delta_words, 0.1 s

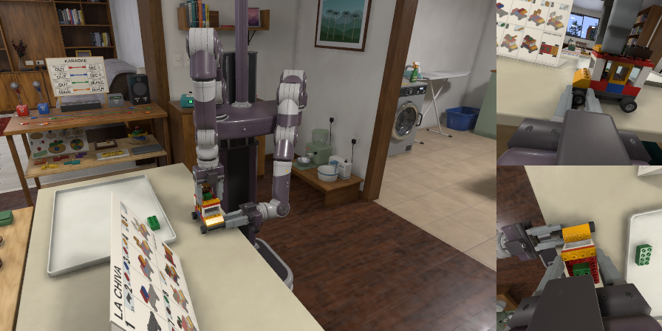R -130 549 951, 0 100 0, -89 0 -45, 63. L -74 640 943, -89 -1 -46, -46 1 89, 27. Base. Camera 662, 0 41 91, 100 -1 0

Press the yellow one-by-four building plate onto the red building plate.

R down 6 away 1 tipaway 0 close 10 L down 1 tipaway 0 close 27
